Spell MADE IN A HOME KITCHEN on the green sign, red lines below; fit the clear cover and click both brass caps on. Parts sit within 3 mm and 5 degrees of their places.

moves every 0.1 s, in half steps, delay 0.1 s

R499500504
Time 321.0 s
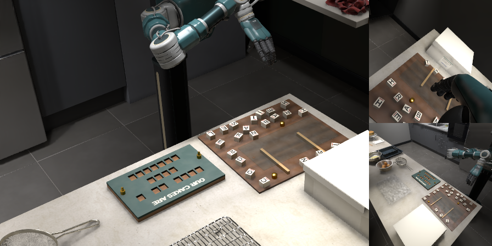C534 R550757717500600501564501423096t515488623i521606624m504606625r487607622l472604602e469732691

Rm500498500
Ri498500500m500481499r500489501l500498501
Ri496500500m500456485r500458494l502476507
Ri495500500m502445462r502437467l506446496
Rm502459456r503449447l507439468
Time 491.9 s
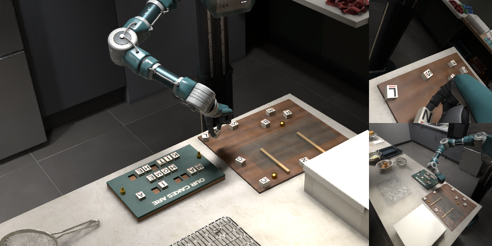C534 R501795656500600500562500578013t515527624i516565626m506545563r490542556l478541551e431720683

R430500468498558500500
R430498468500558500500
R432498468500558500500
R432500468500558500500e456474542
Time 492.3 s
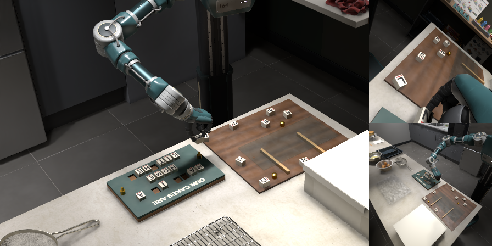C534 R486794649500600500588500547013t515527624i516565626m506545563r490542556l478541551e420716693

R430500468500558500500e460472539
R430498468500558500500
R430498468498558500500
R429498470498558500500
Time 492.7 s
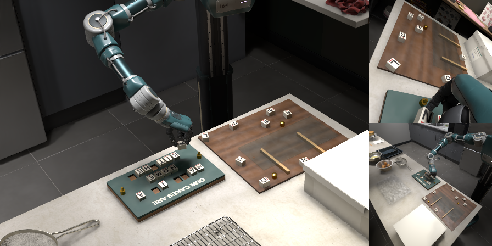C534 R472795642500600500600500507013t515527624i516565626m506545563r490542556l478541551e412711701

R429500470500558500500
R432498468500558500500
R432498468500558500500
R430498468498558500500
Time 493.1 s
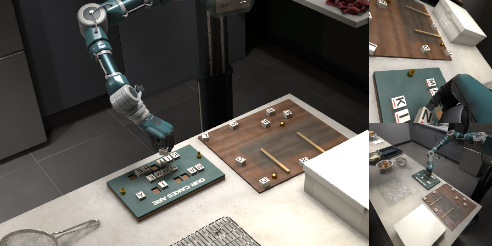C534 R457795635500600501594500466013t515527624i516565626m506545563r490542556l478541551e408707707

R429500470498558500500
R430500468500558500500
R431504470500558500500
R439514471500552500500
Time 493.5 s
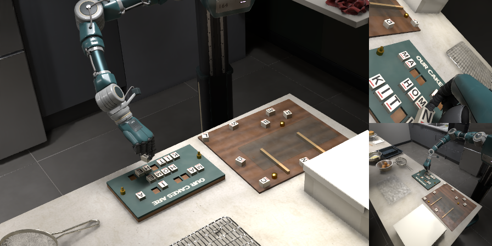C534 R442795628501600500573500432013t515527624i516565626m506545563r490542556l478541551e405705711

R447526476500546502500
R466532485500530502500
R485530494498516502500
R498518500
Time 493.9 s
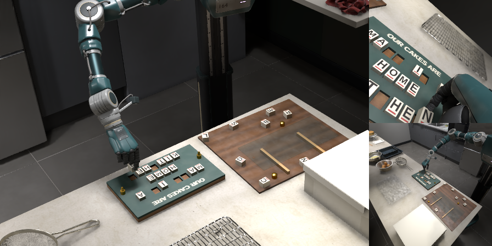C534 R434801624500600500555500417013t515527624i516565626m506545563r490542556l478541551e406707710

R502506502
hold
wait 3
R504496503
R504494503
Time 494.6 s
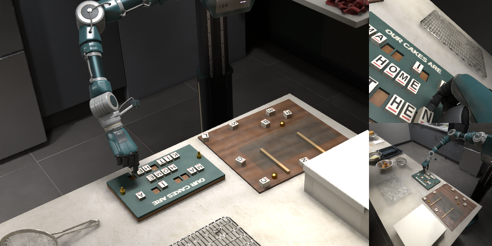C534 R434802624500600500555500416013t515527624i516565626m506545563r490542556l478541551e406707710

hold
hold
hold
R500502500500502500500
R499506496
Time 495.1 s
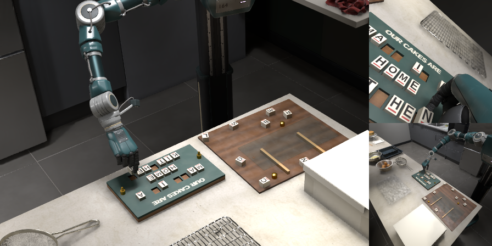C534 R434802624500600500555500416013t515527624i516565626m506545563r490542556l478541551e406707710

R498510498500502500500
R500514500
R502514502
R504512503
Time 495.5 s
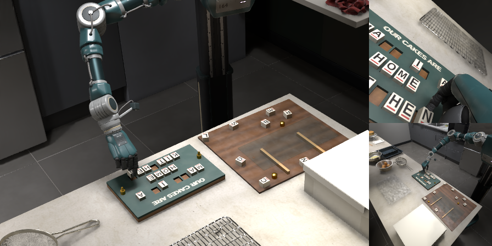C534 R433805623500600500554500416013t515527624i516565626m506545563r490542556l478541551e407709708

R504512503
R503512505
R504512503
R502508502e505506493
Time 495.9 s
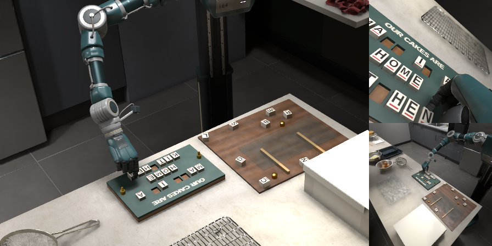C534 R433808623500600500554500416013t515527624i516565626m506545563r490542556l478541551e408711708

R502504502e505502493
hold
hold
hold
